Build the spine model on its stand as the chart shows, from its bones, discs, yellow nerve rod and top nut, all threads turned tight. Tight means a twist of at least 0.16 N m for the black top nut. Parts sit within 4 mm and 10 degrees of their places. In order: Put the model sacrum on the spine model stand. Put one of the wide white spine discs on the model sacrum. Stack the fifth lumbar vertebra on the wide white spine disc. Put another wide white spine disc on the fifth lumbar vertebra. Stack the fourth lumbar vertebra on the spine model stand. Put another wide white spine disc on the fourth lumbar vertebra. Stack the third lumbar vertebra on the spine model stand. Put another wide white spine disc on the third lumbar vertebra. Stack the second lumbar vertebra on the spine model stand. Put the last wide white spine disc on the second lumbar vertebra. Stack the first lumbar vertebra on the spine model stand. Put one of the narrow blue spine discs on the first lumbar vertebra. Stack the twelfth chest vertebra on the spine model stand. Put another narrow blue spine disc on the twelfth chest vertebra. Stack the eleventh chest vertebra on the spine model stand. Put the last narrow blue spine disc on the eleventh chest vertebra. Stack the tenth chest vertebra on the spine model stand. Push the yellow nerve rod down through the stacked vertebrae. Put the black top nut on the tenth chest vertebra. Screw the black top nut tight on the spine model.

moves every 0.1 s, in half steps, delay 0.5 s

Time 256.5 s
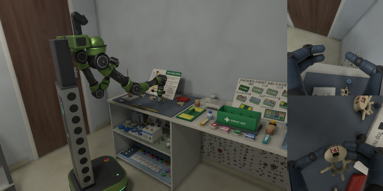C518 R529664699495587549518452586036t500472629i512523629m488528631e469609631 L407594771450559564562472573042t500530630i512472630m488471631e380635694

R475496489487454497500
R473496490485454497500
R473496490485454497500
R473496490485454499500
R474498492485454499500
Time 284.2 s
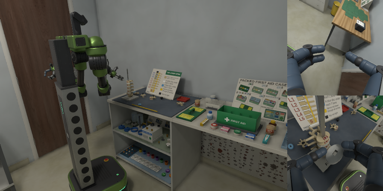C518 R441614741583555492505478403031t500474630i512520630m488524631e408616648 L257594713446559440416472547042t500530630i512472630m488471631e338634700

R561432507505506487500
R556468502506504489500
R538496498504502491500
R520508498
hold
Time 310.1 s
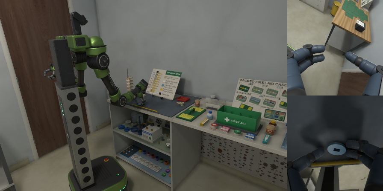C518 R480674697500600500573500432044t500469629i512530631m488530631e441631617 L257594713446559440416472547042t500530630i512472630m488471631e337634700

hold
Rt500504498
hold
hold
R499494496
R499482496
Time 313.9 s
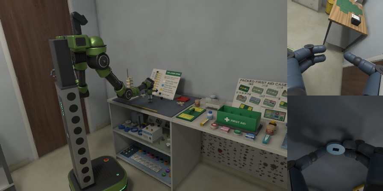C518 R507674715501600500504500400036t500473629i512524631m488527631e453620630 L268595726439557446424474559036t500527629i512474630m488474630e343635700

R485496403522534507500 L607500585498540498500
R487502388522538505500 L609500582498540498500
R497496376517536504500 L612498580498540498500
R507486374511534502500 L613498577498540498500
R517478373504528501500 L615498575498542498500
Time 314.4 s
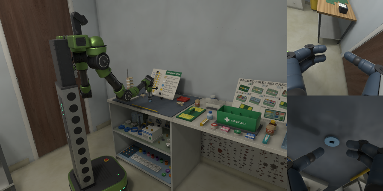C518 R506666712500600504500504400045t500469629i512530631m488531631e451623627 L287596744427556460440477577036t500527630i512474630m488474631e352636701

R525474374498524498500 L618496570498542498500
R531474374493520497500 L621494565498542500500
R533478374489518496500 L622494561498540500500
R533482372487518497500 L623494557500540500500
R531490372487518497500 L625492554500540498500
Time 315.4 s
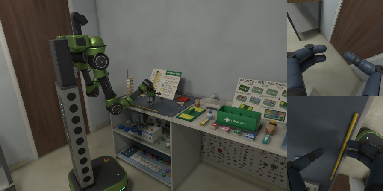C518 R511659661504599513459513410045t500469629i512531631m488531631e433637597 L337595778416554507496481598036t500527629i512474630m488474631e366635705

R485566387499520494500 L633488528502538500500
R477576395497520495500 L634488523502538500500
R470580404493518497500 L635488517500538500500
R468576419490516500500 L634486513500538502500
R469564435488512501500 L635488509502538502500
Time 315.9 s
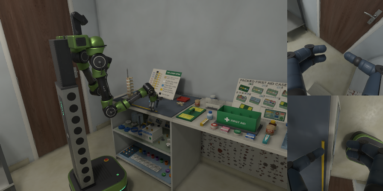C518 R515664635507599509448511415045t500469629i512531631m488531631e426638590 L365593787422554530524482595036t500527629i512474630m488474631e374633707

R477542460 L636490503502538502500
R487522480 L634492497502538502500
R494506493498502500500 L635494490500538502500
R497502497 L634496486500536502500
L635500480500536502500
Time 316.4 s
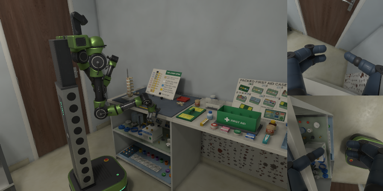C518 R510680615509599504438509422045t500469629i512531631m488531631e410639585 L394591792432553550548481585036t500527629i512474630m488474631e384630708

L634504474501536504500
L632510467501536504500
L628514459499536506500
L625520454499536506500
L624526448499534506500
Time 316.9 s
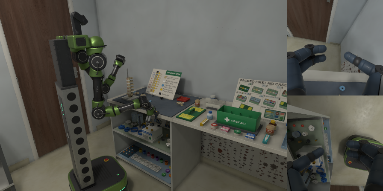C518 R508684611509600501436506423045t500469629i512531631m488531631e406638585 L423590791446552567570482570036t500527629i512474630m488474631e393628707

L618534441500534508500
L614538434498534509500
L607544427498534511500
L601548422498532511500
L594554418498532511500
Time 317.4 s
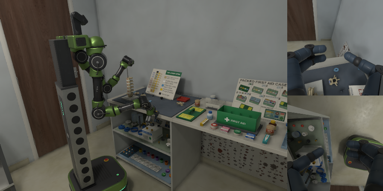C518 R508684611509600501436506424045t500469629i512531631m488531631e406638585 L451592784463550578585485550036t500527629i512474630m488474631e400626702

L590558414498530511500
L583564412498530511500
L576566407499530513500
L569570405499530513500
L562574402499530515500
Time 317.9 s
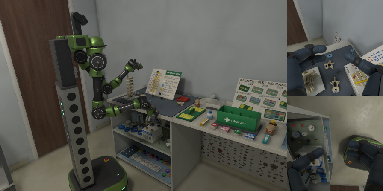C518 R508684611509600501436506424045t500469629i512531631m488531631e406638585 L475601770478548585596492528036t500527629i512474630m488474631e403625695

L556576401501530514500
L549580399501530514500
L543582398501528512500
L537586398499528515500
L529588399499528515500
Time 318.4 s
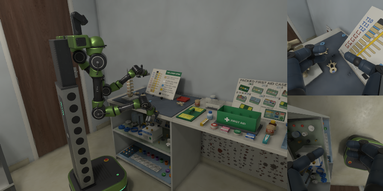C518 R508684611509600501436506424045t500469629i512531631m488531631e406638585 L491613753491547588600501510036t500527629i512474630m488474631e403627688

L525592400499528515500
L516598404501528514500
L511602411501526514500
L505596431501522512500
L500586453500516510500
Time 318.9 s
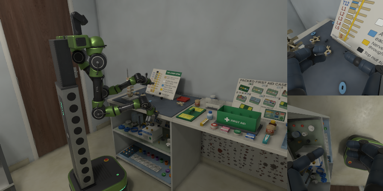C518 R508684611509600501436506424045t500469629i512531631m488531631e406638585 L503632729506546588598512487036t500527629i512474630m488474631e399629681

L499558476499510506500
L498530490
hold
hold
hold
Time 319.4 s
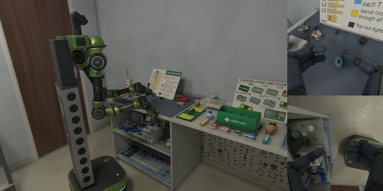C518 R508684611509600501436506424045t500469629i512531631m488531631e406638585 L506653711517547587593522470036t500527629i512474630m488474631e395631676

hold
hold
hold
R497498503 L497498503
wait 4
L501516512
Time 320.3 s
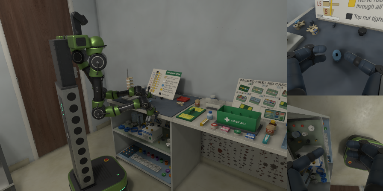C518 R508684611509600501436506424045t500469629i512531631m488531631e406638585 L506658709519547586591524467036t500527629i512474630m488474631e394631676

L505532523
L507548533
L508552535
L505548530
L503540524
L500530516
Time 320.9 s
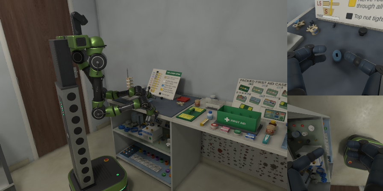C518 R507684611509600501436506424045t500469629i512531631m488531631e406638585 L506660710519547586591524467036t500527629i512474630m488474631e394632676

L501520512
L499512506
hold
Lt500500501
L496502501500500500500
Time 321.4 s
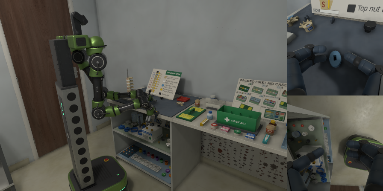C518 R507684611509600501436506424045t500469629i512531631m488531631e406638585 L508669716518547586591524467036t500527629i512474630m488474631e395631678

hold
Lt500501501
Lt500492500i500508500m500508500
Lt500499500i500501500m500501500
Lt500496498i500503499m500503499
Lt500494497i500504498m500505498
hold
Lt500495499i500504499m500504499
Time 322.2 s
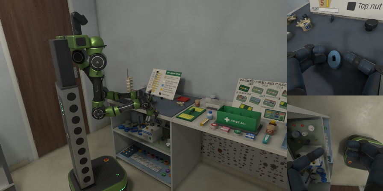C518 R507684611509600501436506424045t500469629i512531631m488531631e406638585 L508671717519547586591524467035t500526629i512474630m488474631e396631678

Lm500505499
Lt500499500m500504499
Lt500500501i500499501m500503500
hold
hold
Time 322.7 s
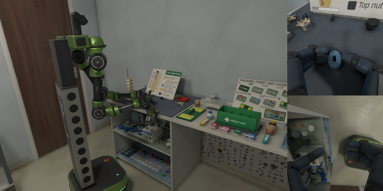C518 R507684611509600501436506424045t500469629i512531631m488531631e406638585 L508672717519547586591524467023t500519627i512481629m488479630e396631678

L498492502t500498499
L498480502m500503499
L497456503
L493432506502496500500
L483406514502488500500
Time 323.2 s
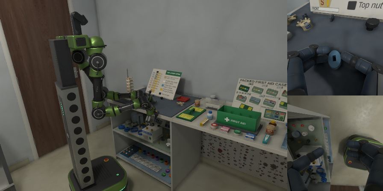C518 R507684611509600501436506424045t500469629i512531631m488531631e406638585 L508672717519547586591524467023t500520629i512482629m488479630e396631678

L470392523500480500500
L456384532500470502500
L445386539500464502500i500501500m500504499
L435388541500460502500t500497499
L431390540502460500500i500502500m500505498
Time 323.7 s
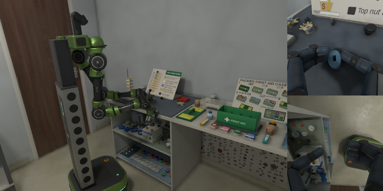C518 R507684611509600501436506424045t500469629i512531631m488531631e406638585 L508666718518547586591524467023t500520629i512481630m488479631e395631678

L429390540502460500500t500496499
L431390540502460500500t500496498i500502499
L431390540502460502500m500505498
L433388540502462502500t500495498i500502499m500506497
L435388537502462502500
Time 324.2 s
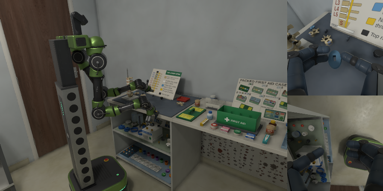C518 R507684611509600501436506424045t500469629i512531631m488531631e406638585 L499643724501547588596525486022t500520629i512482630m488479631e397630679

L435386537500460502500i500501500
L432386536500460500500
L428388535500460500500
L424392537500460498500
L421398542500460498500
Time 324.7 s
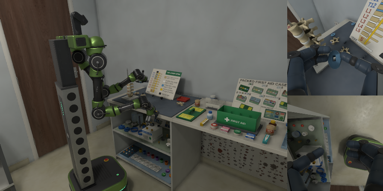C518 R507684611509600501436506424045t500469629i512531631m488531631e406638585 L485621733477546586596525512020t500519628i512484629m488479631e402627681

L416404547500458498500
L415416550500460500500
L420444545500464500500
L432474536500472500500
L456498522500482500500
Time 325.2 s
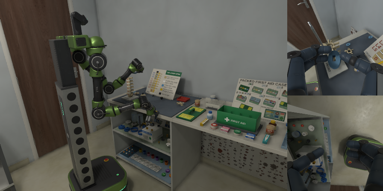C518 R507684611509600501436506424045t500469629i512531631m488531631e406638585 L470598740454546576589525538019t500518628i512485629m488479631e412621685

L476508512t500498500i500499501m500506498
L489510505t500500501i500498501m500505498
hold
Lt500499499
Lm500504499
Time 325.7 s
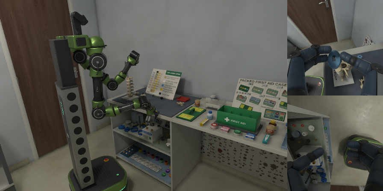C518 R507684611509600501436506424045t500469629i512531631m488531631e406638585 L455583749438547562577524559019t500518628i512485629m488479631e418616692

hold
hold
hold
hold
L498502498500498500500
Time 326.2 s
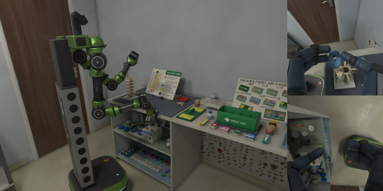C518 R507684611509600501436506424045t500469629i512531631m488531631e406638585 L451585751434547559574524563021t500520630i512483630m488479630e417616693

L496506499500496498500
L496510499
L496510501
L498510500
L498510500
L498512498
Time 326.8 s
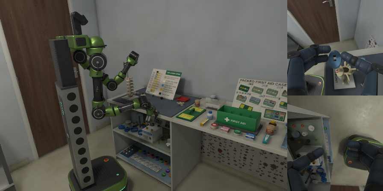C518 R507684611509600501436506424045t500469629i512531631m488531631e406638585 L451585751434547558573524564021t500520629i512483630m488480631e417617693

L498512498
L498512498
L498514500
L496514501
L496514501
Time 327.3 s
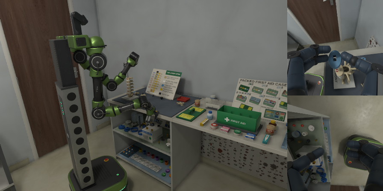C518 R507684611509600501436506424045t500469629i512531631m488531631e406638585 L451587751433548557573524564021t500520629i512483630m488480631e416617693

L496512501
L498510500
hold
hold
hold
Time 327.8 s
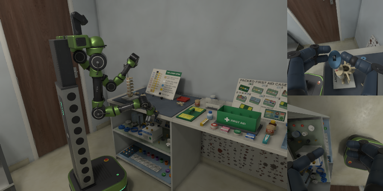C518 R507684611509600501436506424045t500469629i512531631m488531631e406638585 L451590751433548558573524564021t500520629i512483630m488479631e414619693

hold
hold
L498514500
L498530500
L498552500
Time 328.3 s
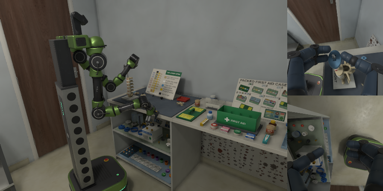C518 R507684611509600501436506424045t500469629i512531631m488531631e406638585 L451592751433548557573524564021t500520629i512483630m488479631e413619693

L498566500
L498574500
L498572500
L498560500
L498548498
L498532498
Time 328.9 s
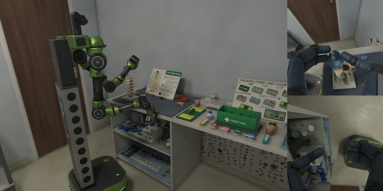C518 R507684611509600501436506424045t500469629i512530631m488531631e406638585 L451596751433548557573524564021t500520629i512483630m488479631e411621692

L498522498
hold
L498504500
hold
hold
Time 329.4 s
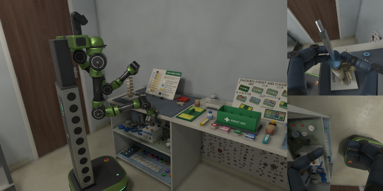C518 R507684611509600501436506424045t500469629i512531631m488531631e406638585 L451609751433547557573524564021t500520629i512483630m488479631e404626691

hold
R504474499501500494500 Lm500503499
R508448500503500485500 Lt500499500m500501500
R516416500503500477500 Lt500501500i500499500m500499500
R519394502504500472500 L500498498t500502500i500498500m500498500
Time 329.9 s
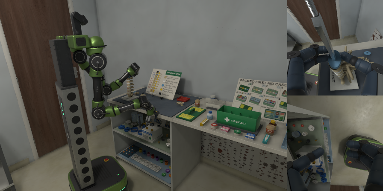C518 R507684611509600501436506424045t500469629i512531631m488531631e406638585 L451613751433548557573524564021t500520629i512483630m488479631e403626690

R523380501504500470500 L503494495t500504500i500496500m500497500
R523376501505500468500 L510484490t500505500i500495500m500496500
R523376501505500468500 L523464476502498498500t500505500i500493500
R521378502505502468500 L533444466503496495500
R517390502504502470500 L516436472507490484500i500496501
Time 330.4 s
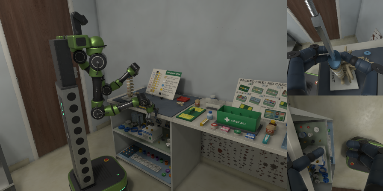C518 R510675611517598502437513424045t500469629i512531631m488531631e405638585 L451613751433548557573524564023t500520629i512483630m488478631e403626690

R513410501503500477500 L488434490510486471500m500500499
R508442500503500485500 L454438525513482464500
R502470500 L428440555513480464500
L414444574512480471500
L403452581510482479500
